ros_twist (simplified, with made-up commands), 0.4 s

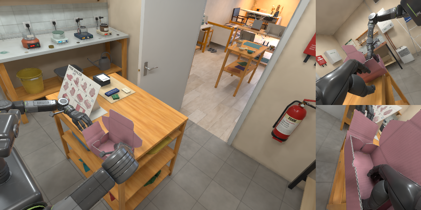R 505 -7 867, 1 1 -100, 50 87 1, 71, tips 15 2 124, 21 88 125, 4 89 125, -13 89 122, -28 91 108. L 447 269 929, 6 -59 -80, -21 78 -59, 45, tips 16 -27 126, 21 -81 129, 4 -91 126, -13 -97 121, -28 -95 107. Base. Camera 98 -566 1807, 63 49 -60, 67 -73 11

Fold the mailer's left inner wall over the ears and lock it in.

right_twist: {linear: {x: 0.001, y: 0.000, z: 0.000}, angular: {x: 0.00, y: 0.00, z: 0.00}}
right_gripper: {position: 0.069}
right_thumb: {thumb_x: 0.000, thumb_y: 0.000, thumb_z: 0.000}
right_index: {index_x: 0.000, index_y: 0.000, index_z: 0.000}
right_middle: {middle_x: 0.000, middle_y: 0.000, middle_z: 0.000}
right_ring: {ring_x: 0.000, ring_y: 0.000, ring_z: 0.000}
right_little: {little_x: 0.000, little_y: 0.000, little_z: 0.000}
left_twist: {linear: {x: 0.024, y: -0.049, z: 0.010}, angular: {x: -0.20, y: -0.18, z: -0.07}}
left_gripper: {position: 0.052}
left_thumb: {thumb_x: -0.002, thumb_y: 0.040, thumb_z: -0.002}
left_index: {index_x: 0.000, index_y: -0.007, index_z: -0.005}
left_middle: {middle_x: 0.000, middle_y: 0.012, middle_z: -0.001}
left_ring: {ring_x: 0.000, ring_y: 0.021, ring_z: 0.000}
left_little: {little_x: 0.001, little_y: 0.015, little_z: 0.007}
cmd_vel: {linear: {x: 0.000, y: 0.000}, angular: {z: 0.000}}
